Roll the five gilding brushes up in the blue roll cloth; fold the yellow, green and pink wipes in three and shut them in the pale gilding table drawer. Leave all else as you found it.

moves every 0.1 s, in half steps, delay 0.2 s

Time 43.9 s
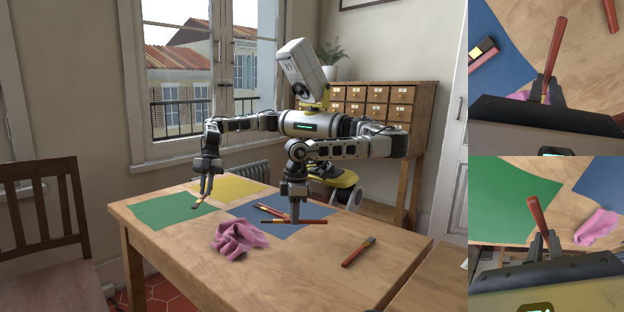C514 R478595508491586450598500483014e479547609 L548598457500600499489499401014e620541464

R518498544500472500500 L497498551500530500500
R521498544500472500500e499494543 L497498551500530500500
R521498544500472500500 L497498551500530500500
R519496542500472500500 L497496551500530500500
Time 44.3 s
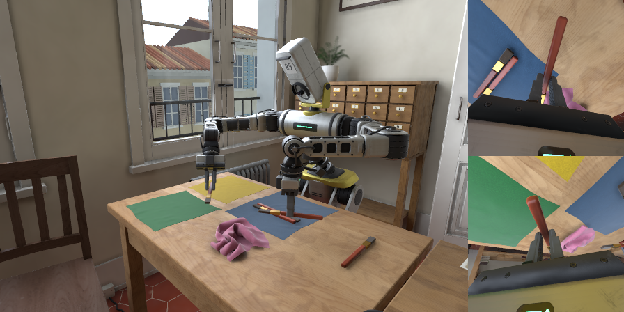C514 R482595518502586449600500504014e479547619 L547597468500600499466499406014e619541464

R520498545501472498500 L497498551501532498500
R520498545501470498500 L494502554501530498500
R520498545500470500500 L489508563500528500500e471496507
R520498545500472500500 L480512569502526501500
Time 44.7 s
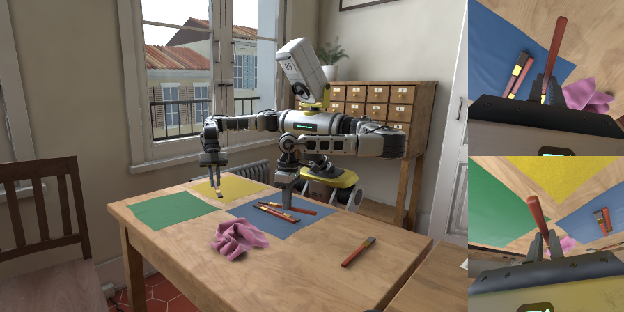C514 R486594528513586451597500526014e479548628 L546597479500600499444500417014e616541465

R520498545502472501500e506492533 L475518572502524501500
R520496545502472501500 L475524572500522500500
R518498541500476500500 L481534555500516500500
R515500535501478498500 L487540533500510500500
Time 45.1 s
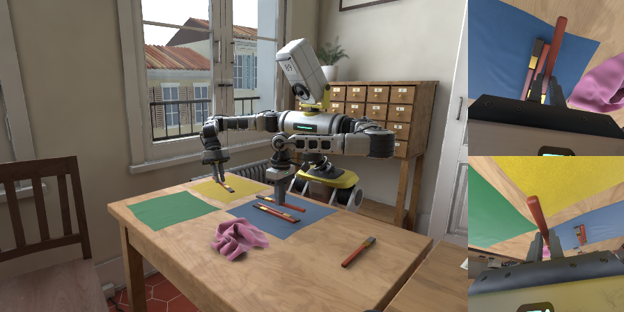C514 R491594538523587455588501547014e481547636 L542600495500600500429500430014e606542467

R512498525501482498500 L494538515
R508498517500488500500 L499530504
R503500509 L500518500
hold
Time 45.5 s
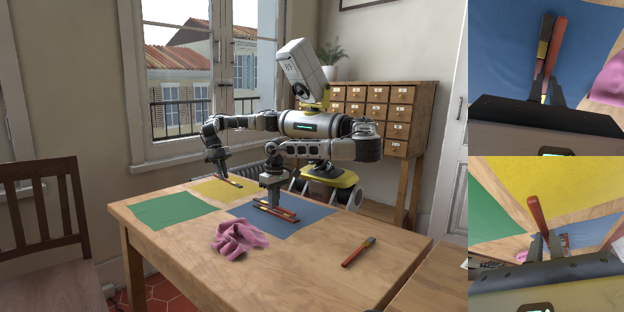C514 R494593545530586460580500560014e482547640 L539608501500600499425500434014e603546468

hold
R500500500
L500500500500500500509
hold
hold
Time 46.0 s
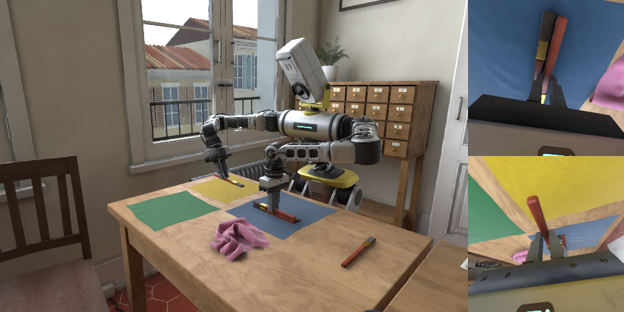C514 R494593546530586460580500561014e482547640 L539610501500600499425500434014e603547468

hold
L500500500500500500511
hold
hold
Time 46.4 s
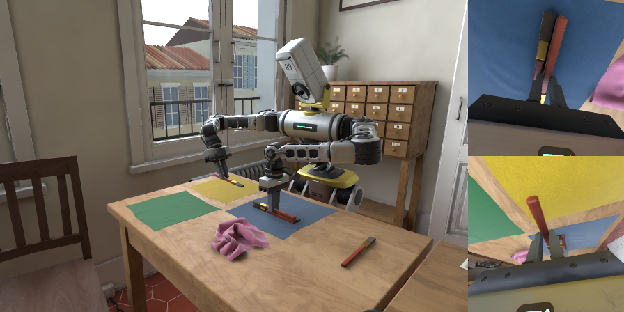C514 R494593546530586460580500561014e482547640 L539610501500600499425500434025e603547468

hold
R506500495 L501484498
R514500490 L502464497500500500504
R520500485500498500500 L505450493
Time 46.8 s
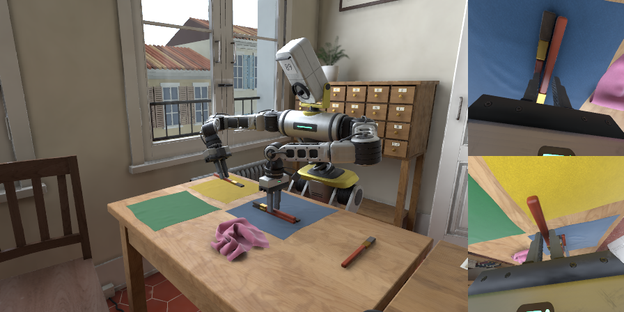C514 R494593546530586460580500561014e482547640 L539609501500600499425500434025e603546468

R525500481 L510448490500496500500
R527502478 L518464478500484500500
R530502477500498500500 L528480466500474500500
R531502475 L533492459500470500500
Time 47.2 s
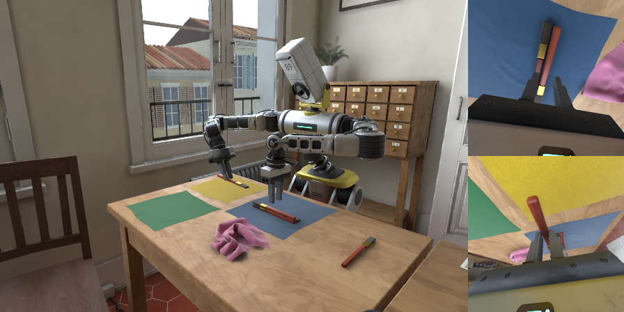C514 R500594542530586460579500561014e481548636 L542599498500600499428499430029e606542467

R531500475 L534496458500468500503e544492489
R531500475500498500500 L535498456500468500500
R531500475 L535498456500468500500
R531502475 L535500456501468498500
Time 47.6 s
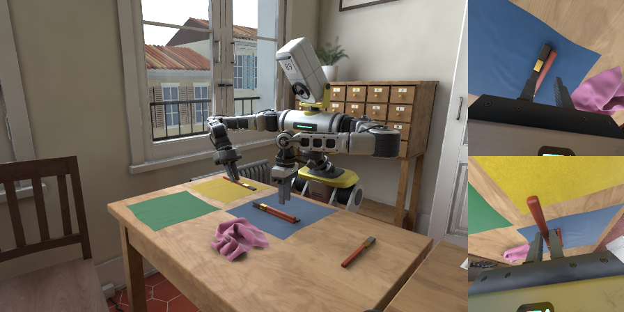C514 R507594536531587461578500562014e479548629 L549597489500600499447499415032e617540464

R531500475498498499500 L535498456501470498500
R531500475 L537498457500470500500
R529500476500498500500 L536498459500468500503
R530502477 L534500458500468500500
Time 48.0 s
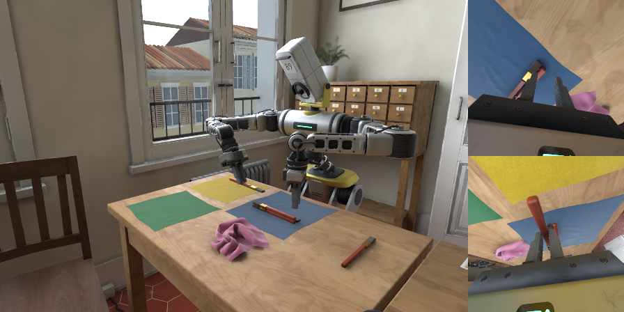C514 R514594531532586461577500563014e479549622 L557597479500600500469500405032e627541463

R531500475500498500500e498494467 L535500456500470500500
R533500474 L535498456498470499500e542494502
R531500475 L534496458498468499500
R530502477500498500500 L534498458500468500500
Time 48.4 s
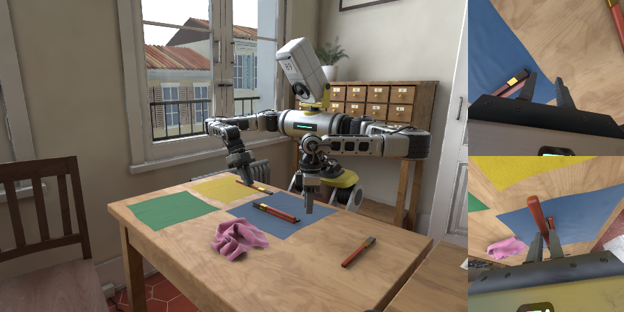C514 R521594525532586462577500564014e479548615 L565597470500600500492500400035e637541464

R529502476 L535498456500470500500
R530504474 L535498456500470500503
R530506474 L534498458500468500500
R528508473 L535498456500468500500
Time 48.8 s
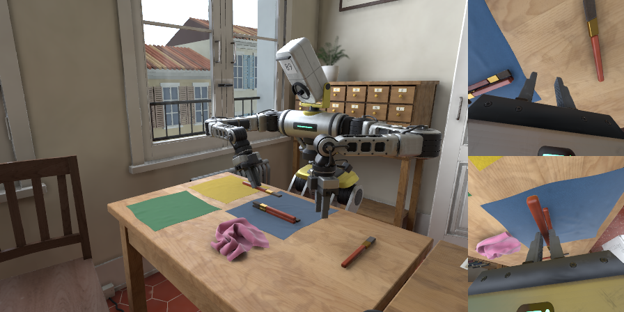C514 R527595520533587462576500565014e480549607 L573596461500600500516500401039e645541465

R527508475 L535498456500470500500
R525510474 L535498456500470500500
R526510472 L534502458498468499500
R524512473 L534512458498468499500
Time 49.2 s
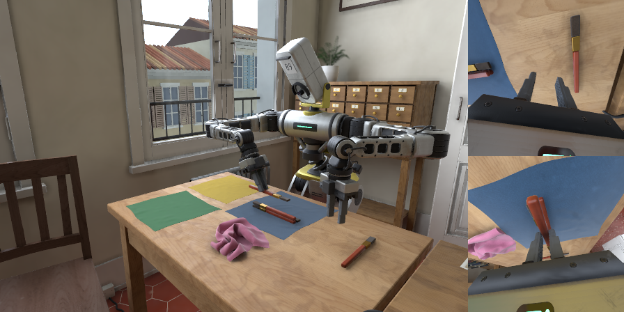C514 R534597514533587462576500565014e481550599 L581596451500600500540500408038e651541466

R521516476 L533524459500468500500
R519520479 L534536461500468500500
R516522484e509502477 L532544464500470500500
R510524490e505506489 L524550473500478500500e509504501
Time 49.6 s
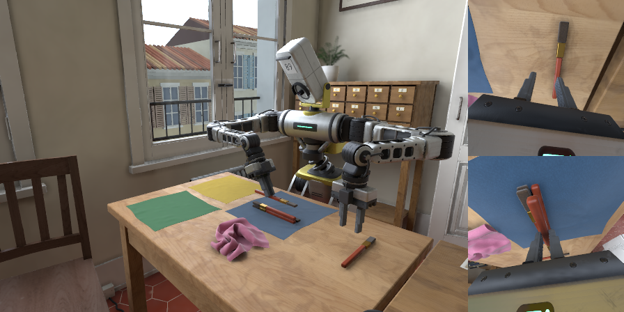C514 R538600509533587462576500565014e484552592 L588601442500600500561500421038e655543468

R503522495e505510493 L514550483500488500500
R503520499 L506540492
R502516501500498500500 L502534497
R500508500 L500518500
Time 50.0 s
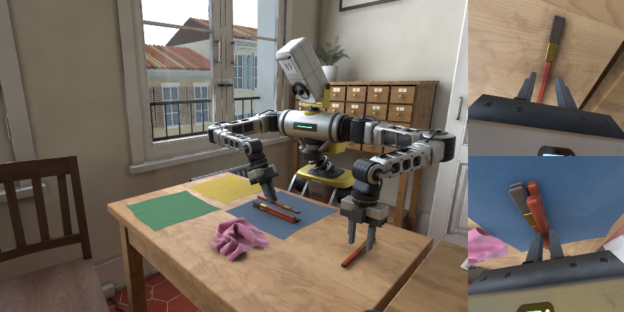C514 R540605507533587462576500565014e485554590 L592611438500600500570500428038e656545468

hold
hold
hold
R498502499 L500498500500500500481
L500500500500500500461
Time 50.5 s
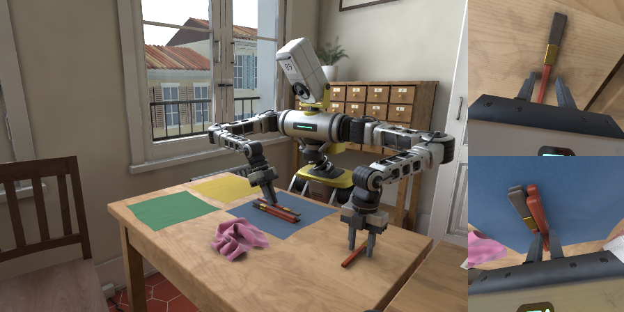C514 R540606507533587462575500566014e485554590 L592613438500600500569500428038e656545468

hold
hold
hold
R500500500500500500510
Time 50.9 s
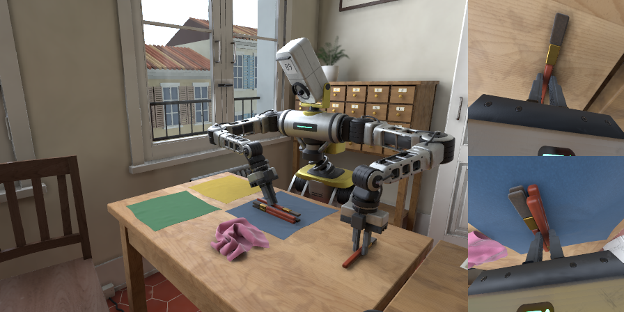C514 R540607507533587462575500566014e485554590 L592613438500600500569500428014e656545468

R500500500500500500508
hold
hold
hold
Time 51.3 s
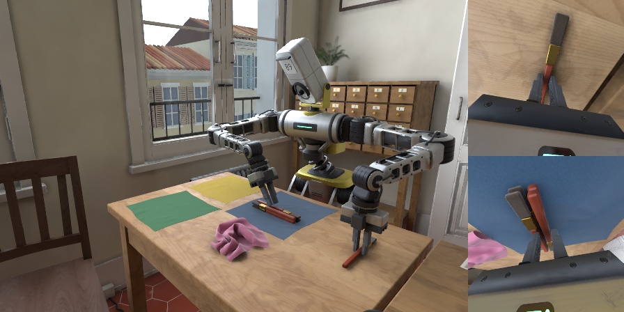C514 R540607507533587462575500566022e485554590 L592613438500600500569500428014e656545468

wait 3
R498496499 L500482500
R498490499 L499462502
R499480502502500501500 L496442502500502500500
R501476503 L495434504500506500500
R499474502502500501500 L488442514500514500500
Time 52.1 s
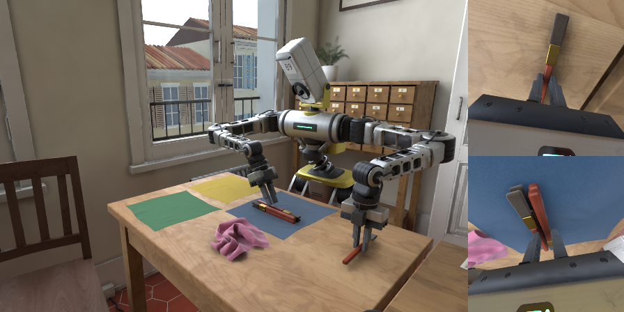C514 R539605507533587462575500566022e485553590 L592608438500600500569500428014e657544468

R496474502503500502503 L483460525500522500500
R492476502 L475480533500528500500
R489482502503500502500 L470494540500532500500
R484486501504500505500 L466498542500532500500
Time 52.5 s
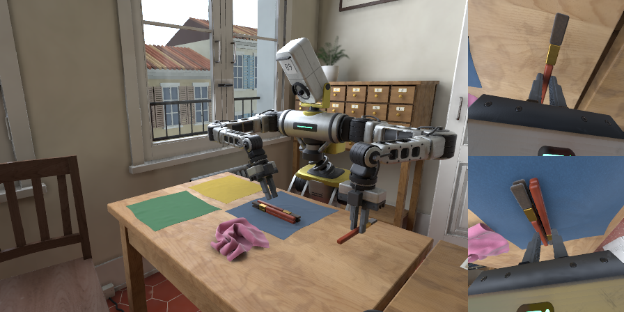C514 R539599508532588464575500566025e484550590 L589597442500600500559500420014e656542468

R482490505505500506500 L466498542500532500500e479490495
R477494506507500507500 L468498543500532500500
R471496504509500508500 L469498542500532500500
R471500504510500507500 L469498542501534498500
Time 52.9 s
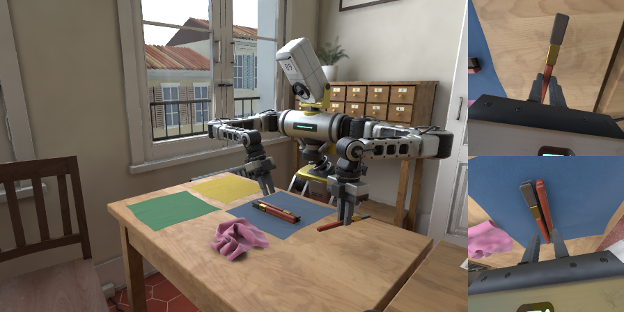C514 R535597508528590467575500566025e484547590 L581596451500600499538499407014e651541466

R471502504508500506500 L469498542501532498500
R471502504507498507500 L467498541502532501500
R469500506507498507503 L467498541502532501500
R471500504507500507500 L468500543500532500500
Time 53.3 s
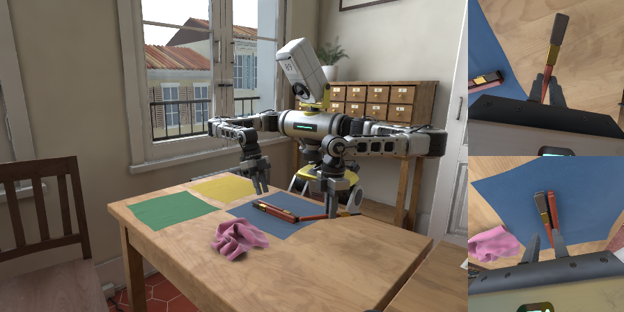C514 R529596509524593473575500566025e484545589 L574596460501600500513499401014e645541465

R469502506507500507500 L468498543500534500500
R471502504508500506500 L469498542500534500500
R468500505510500507500 L469498542500532500500
R469500506509500508500 L467498541500532500500
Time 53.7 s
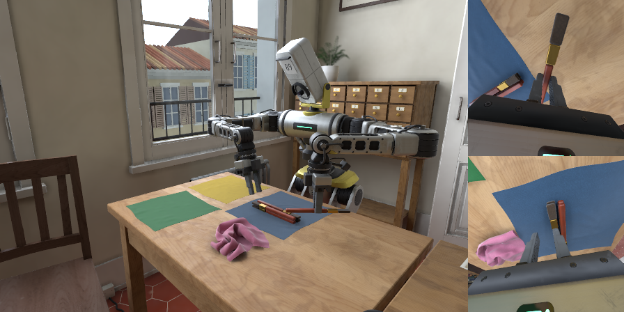C514 R522597510519596478575500566028e484544589 L567595470501600500488500401014e638541464

R469500506507500507500e502484501 L467498541502532501500e462494498
R469502506507500507500 L468498543502532501500e461494500
R471500504507500507503 L468498543499534502500e460492502
R468500505507498507500 L469498542499534502500e456494504
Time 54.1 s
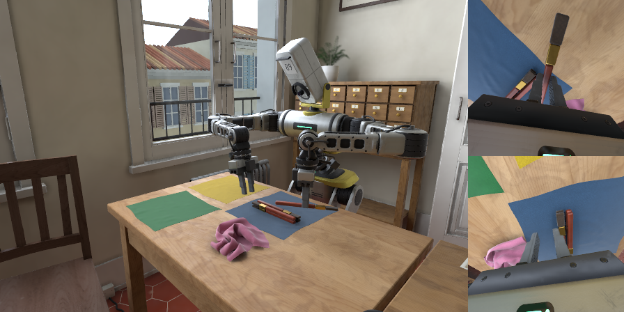C514 R515597511513598485575500566028e485541588 L560595479500600500464500407014e629540463

R468500505510498507500 L469498542500532500500e456502504
R469500506510500507500 L466500542500532500500e452500506
R471502504507500507500 L464506546500530500500
R469500506507500507500 L457514553500526500500
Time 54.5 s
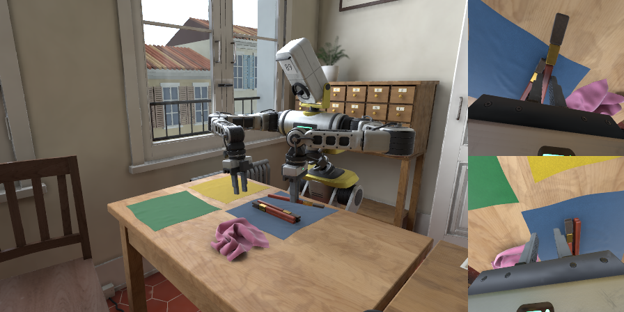C514 R508597512508599491574500567031e485540587 L553594488500600499441500419014e619539464

R471500504507500507500 L453524558500522500500
R473500504507500507500 L463534547502516501500
R476500503505500506500 L474542531502510501500
R481500504505500503500 L487540515
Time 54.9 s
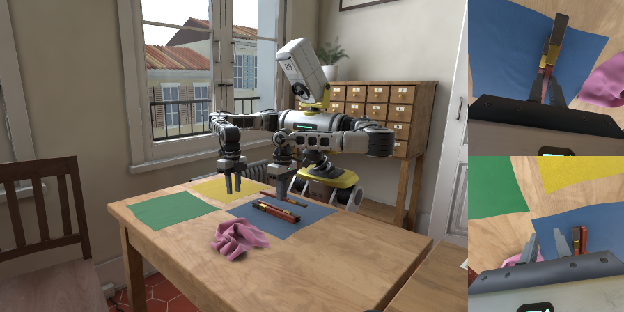C514 R502597513503600497574500567031e486539586 L543598500500600499427500432014e606542467

R486500503503500502500 L497534505
L500518500
L501506498
hold
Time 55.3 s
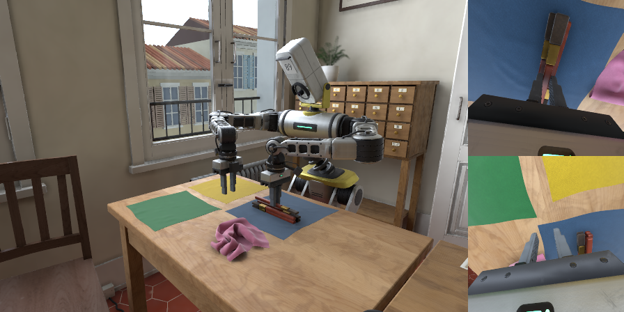C514 R498597514500600500574500567031e486539585 L541607503500600500425500434014e604546468

hold
L500500500500500500508
hold
hold
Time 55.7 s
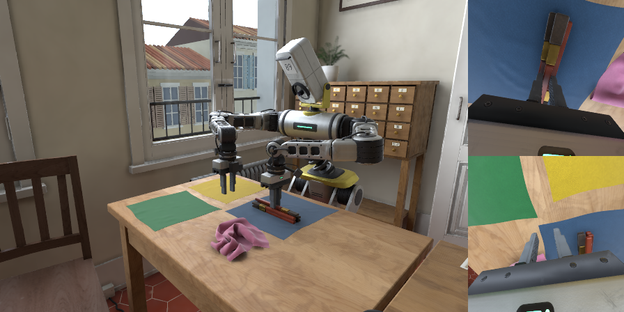C514 R498597514500600499574500567031e486539585 L541607503500600500425500434014e604546468

hold
L500500500500500500510
hold
hold
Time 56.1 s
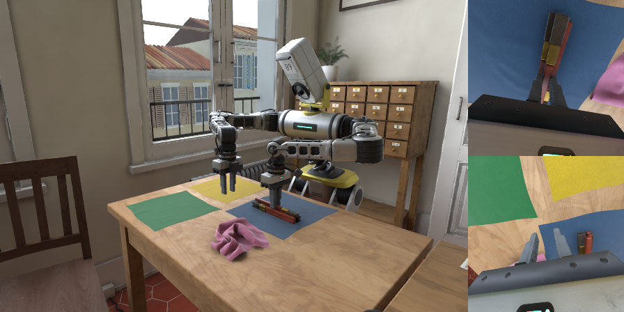C514 R498597514500600499574500567031e486539585 L541607503500600500425500434024e604546468

hold
R501504498 L500486500
R503508495 L499472497500500500504
R507512493 L501464488
R510514490 L501464477
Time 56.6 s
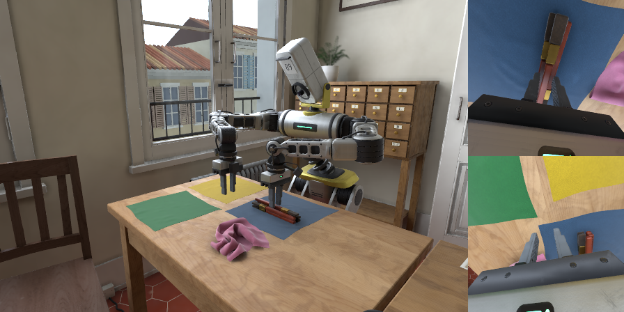C514 R498598513500600499574500567031e486539585 L541604502500600500425500434028e604544468

R508516488 L499474458
R508518488 L500490444e522488493
R510518490 L499498434500498500500
R508518491 L499502427500498500503
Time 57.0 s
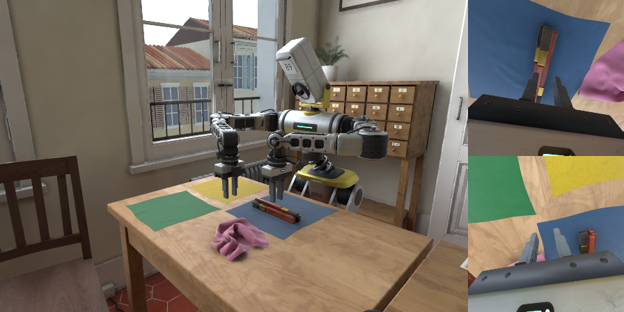C514 R500601511500600500574500567031e488541582 L541598494500600500425500434028e608541467

R506520492 L499504427
R507520490 L498502428
R507520493 L498504428497498501500
R506520495 L499508431
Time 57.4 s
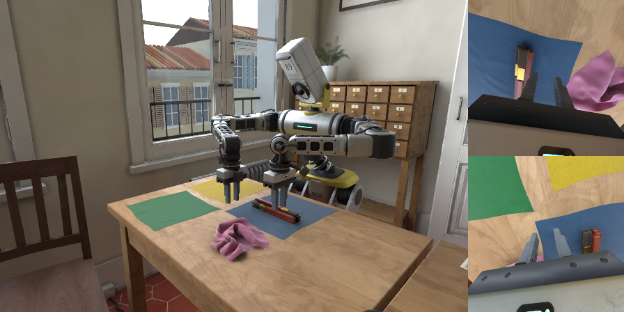C514 R502605509500600499574500567031e489543580 L541599478500600500425500433031e612542465

R502522497 L500522447
R502522497 L500538461
R501520498 L500548478500498500500
R500516500 L498550492
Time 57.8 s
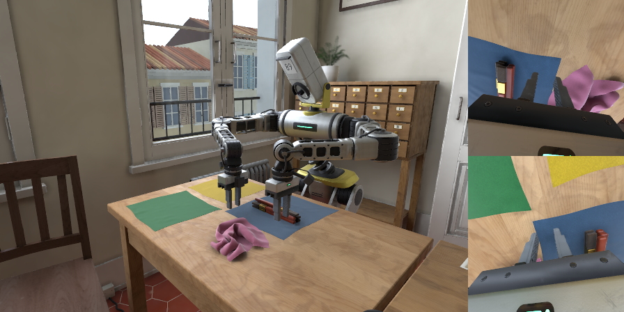C514 R503610508500600499574500567031e490546579 L541604466500600500426500433031e613544465

R500512500 L499542497
R500510500 L500530500e494506501
Re500494500 L500514500
R500502500
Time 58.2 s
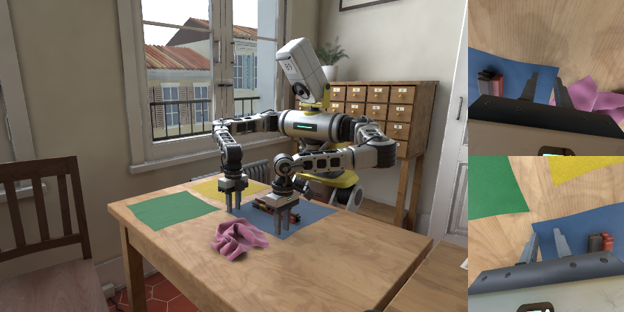C514 R503613508500600500574500567031e490547579 L541613464500600500426500432031e612548465

hold
hold
hold
R500502500 L502502501
R500506500 L500506500
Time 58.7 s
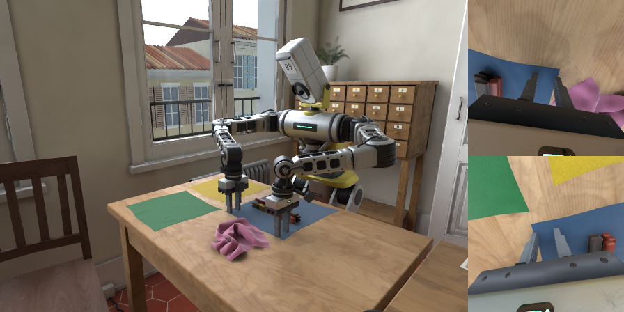C514 R503613508500600499574500567031e490547578 L541613464500600500426500432031e612548465

R500510500 L500508500
R500510500 L499508502
R500512500 L500508500
R500512500500500500495 L502508501500500500494
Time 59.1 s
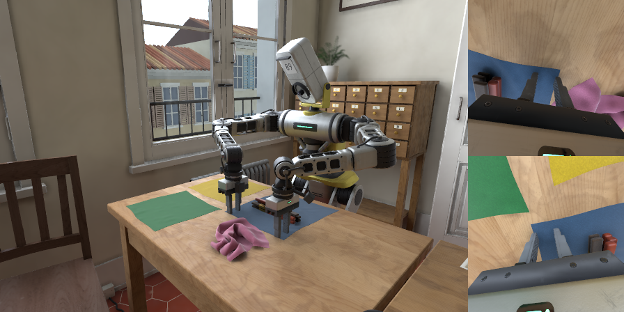C514 R503614508500600499574500567031e490547578 L541614464500600499426499432031e612548466

R502510504 L502508504
R505510506500500500492 L505508506501500498492
R505508506 L505508506
R505508506500500500496 L507508505500500500496
